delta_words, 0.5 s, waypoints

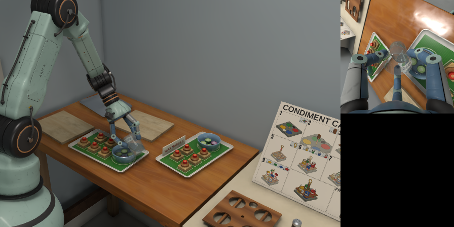R -118 762 1198, 50 78 -38, -62 63 47, 46, tips 0 -32 146, 29 17 146, -23 14 146. Base. Camera 1663, 1 48 88, 100 -3 0

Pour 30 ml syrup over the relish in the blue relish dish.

R right 56 up 1 near 49 tipaway 5 cw 1 tipleft 7 close 15t500527489i466480481m530482480
